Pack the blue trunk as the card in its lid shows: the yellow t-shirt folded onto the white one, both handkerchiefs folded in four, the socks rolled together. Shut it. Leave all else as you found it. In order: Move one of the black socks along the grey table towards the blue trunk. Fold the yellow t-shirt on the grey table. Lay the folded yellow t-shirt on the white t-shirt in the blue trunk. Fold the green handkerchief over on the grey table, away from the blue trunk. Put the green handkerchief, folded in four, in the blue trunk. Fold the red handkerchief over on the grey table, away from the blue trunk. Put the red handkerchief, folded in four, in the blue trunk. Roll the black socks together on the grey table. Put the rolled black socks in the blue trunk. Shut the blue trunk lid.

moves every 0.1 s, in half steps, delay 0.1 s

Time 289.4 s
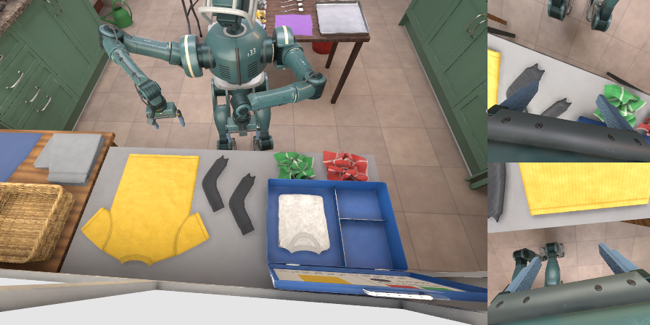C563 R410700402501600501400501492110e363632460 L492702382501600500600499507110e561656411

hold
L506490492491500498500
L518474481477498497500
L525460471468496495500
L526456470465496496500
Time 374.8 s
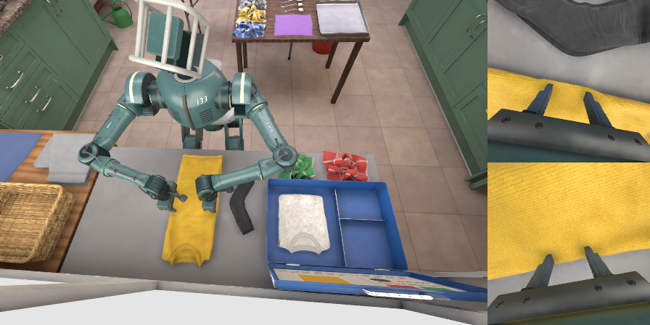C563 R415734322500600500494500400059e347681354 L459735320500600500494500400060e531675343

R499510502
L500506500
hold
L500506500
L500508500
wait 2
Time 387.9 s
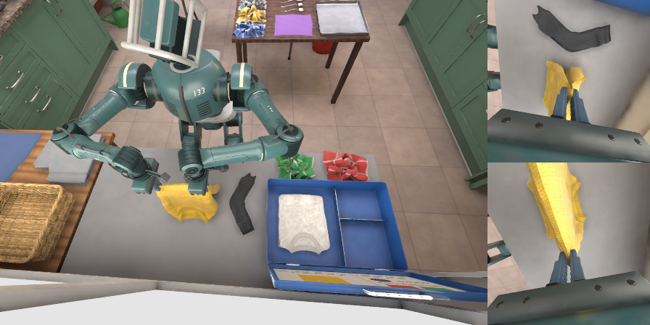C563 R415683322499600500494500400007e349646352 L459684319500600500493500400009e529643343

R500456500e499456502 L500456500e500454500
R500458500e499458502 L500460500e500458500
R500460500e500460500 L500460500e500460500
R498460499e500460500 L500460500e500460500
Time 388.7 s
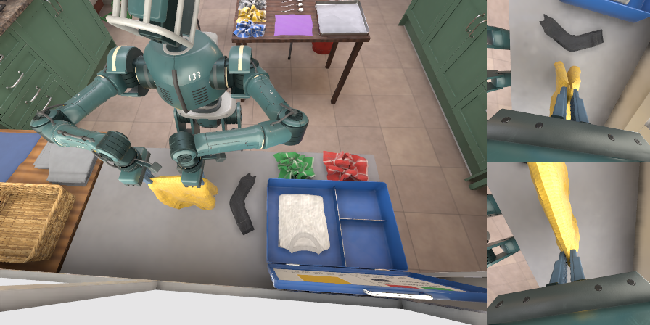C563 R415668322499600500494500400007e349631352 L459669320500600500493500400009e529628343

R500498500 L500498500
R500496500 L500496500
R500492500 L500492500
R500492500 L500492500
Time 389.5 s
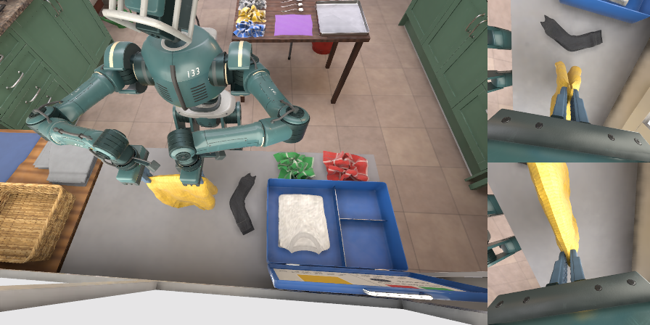C563 R415665322499600500494500400007e349627352 L459666320500600500493501400009e529624343

R500490500e500490500 L500490500e500492500
R500490500e500490500 L502490501e500490500
R500490500e500492500 L502490501e500490500
R500492500e500492500 L500492500e500492500
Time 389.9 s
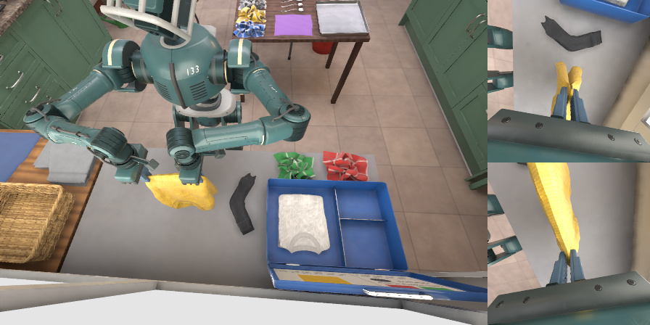C563 R415663322499600500494500400007e349625352 L459665320500600501493501400009e529623343

R500494500e500494500 L500492500e500494500
R500494500e499494502 Le498494499
L500496500
hold
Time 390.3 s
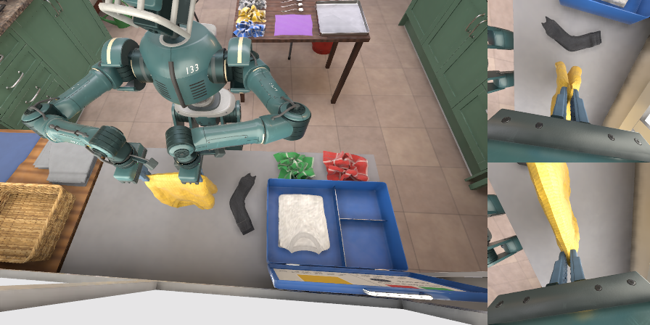C563 R415662322499600500494500400007e349624352 L459663320500600501493501400009e530621343

hold
hold
hold
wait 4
R500492487 L498492486
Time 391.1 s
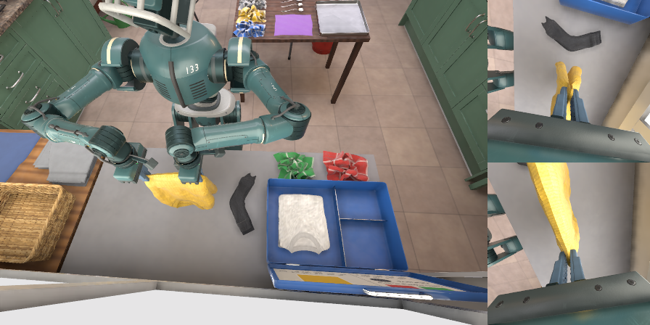C563 R415662322499600500494500400007e349624352 L459663320500600501493501400009e530621343

R498484473e508478499 L498484473
R497480465e510468500 L497480465e487478497
R496480466e511474499 L499480466e487470500
R497480468e514484495 L499478466e484472501
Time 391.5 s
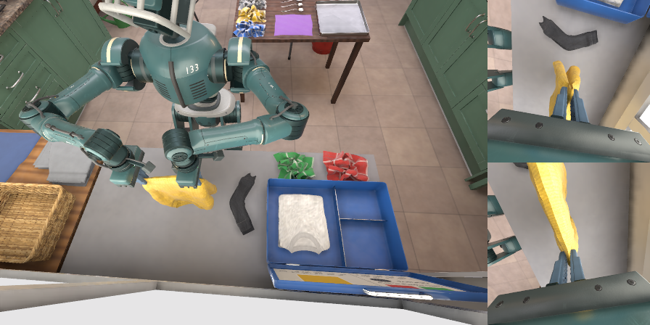C563 R415659318499600500494500400007e350620352 L458661315500600501493501400009e528619342

R497480468 L497480465
R497480465 L497480465
R497482465 L499480466
R499482466 L497480468499500502500
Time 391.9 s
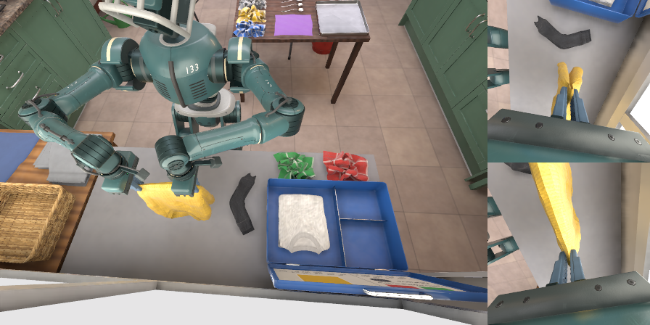C563 R414655311499600501494501400007e354617351 L458657308500600501493501400009e524615342

R497480468 L497480465
R497480468498500499500 L497480465
R497482468 L497480468
R499488479 L498488480
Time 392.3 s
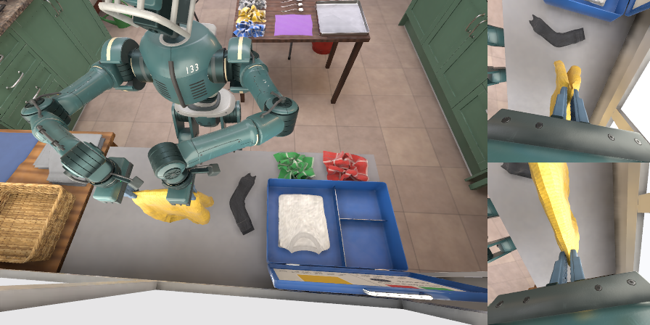C563 R414651304500600500494500400007e358616350 L457653301500600501493501400009e519613341

L501496493
hold
hold
hold
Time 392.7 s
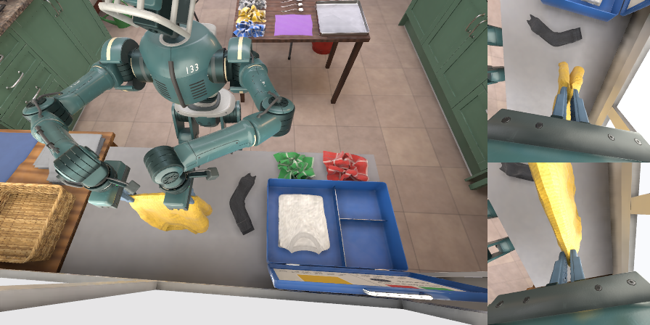C563 R414650301500600500494500400007e360615349 L457651298500600501493501400009e518612340

hold
B500503500
B500506500
B499509500
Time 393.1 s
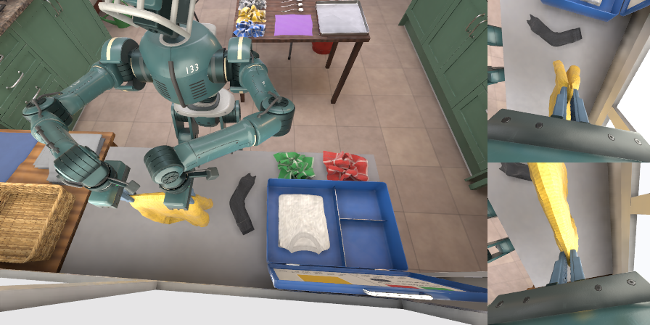C563 R414650301500600500494500400007e361615349 L458651298500600501493501400009e519612340

B499511500
B499514500
B500517500
B500520501
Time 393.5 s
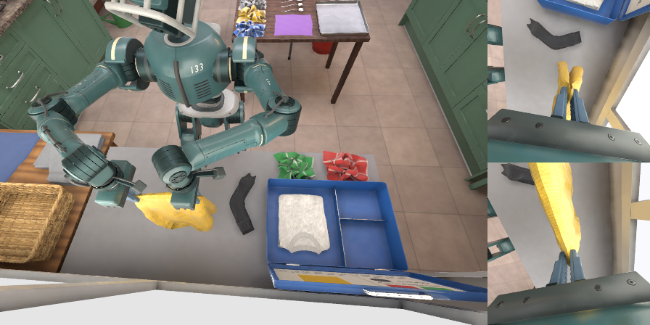C563 R419650301500600500494500400007e366615349 L463651298500600501493501400009e524612340

B499522501
B499525500
B499527500
B499529500
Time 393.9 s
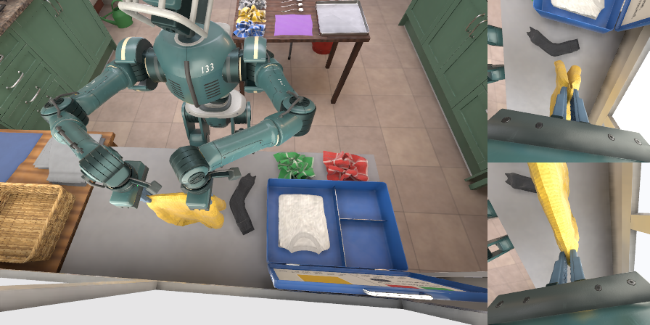C563 R429650301500600500494500400007e376615349 L473651298500600501493501400009e535612340

B498531501
B498534501
B498536501
B499537500
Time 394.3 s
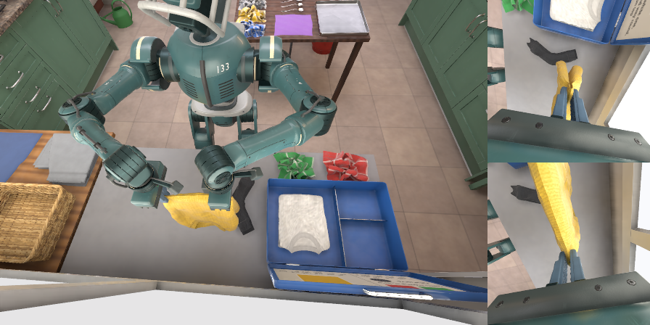C563 R443650300500600500494500400007e391615348 L486651298500600501494501400009e549612340

B499537500
B499539501
B498540501
R502500501 B498541501
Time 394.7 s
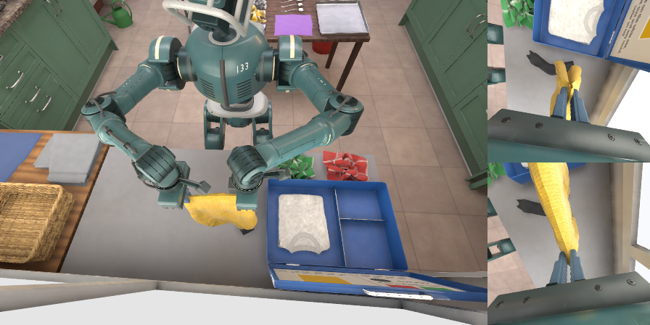C563 R457650300500600500494500400007e403615348 L500651297500600501494501400009e561612340

B498541501
B498541501
B498541500
B498541500
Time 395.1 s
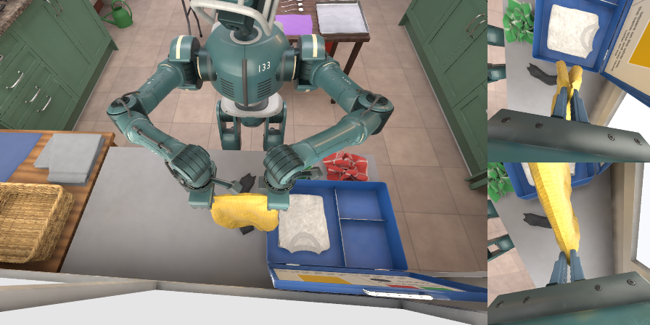C563 R475650299500600500495500400007e420615347 L518651297500600501494501400009e578612340

B499541501
B499540501
B498539501
B498538500
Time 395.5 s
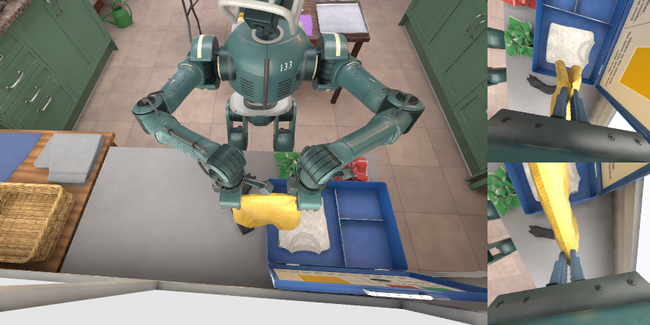C563 R492650299500600500495500400007e437615347 L535651296500600501494501400009e596612339

B498537501
B499535501
B499534501
B499532500
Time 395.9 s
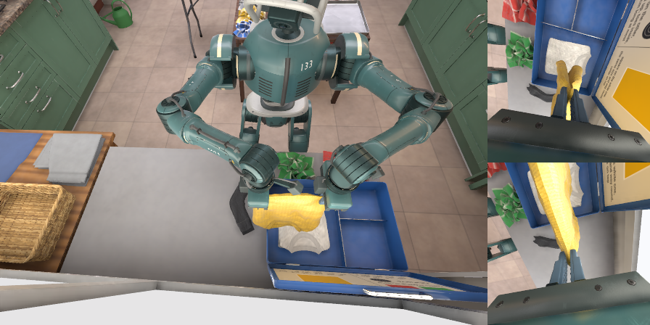C563 R510650299500600500495500400007e456615346 L553651296500600501494501400009e615612339

B498530500
B499527500
B499525501
B499523501
